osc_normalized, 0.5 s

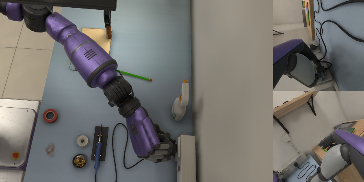R 711 -511 215, 75 56 -36, 62 -78 7, 168, tips 26 -19 216, 37 182 218, 7 183 219, -22 184 213, -49 181 180. L 1133 -140 63, 82 -3 -57, 3 100 -2, 13, tips 28 -54 216, 28 -109 219, 11 -78 109, -17 -75 98, -39 -73 89. Camera 991 -409 1196, -1 42 -91, 100 6 2

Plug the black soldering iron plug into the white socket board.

[0.000, 0.000, 0.000, 0.000, 0.000, 0.000, -1.00, 0.000, 0.000, 0.000, 0.000, 0.000, 0.000, 0.000, 0.000, 0.000, 0.000, 0.000, 0.000, 0.000, 0.000, 0.000, 0.000, 0.000, 0.000, 0.000, 0.000, 0.000, 0.77, -0.027, 0.265, 0.085, -0.039, -0.268, 0.096, 0.000, 0.000, 0.000, 0.000, 0.000, 0.000, -0.008, -0.005, 0.002]
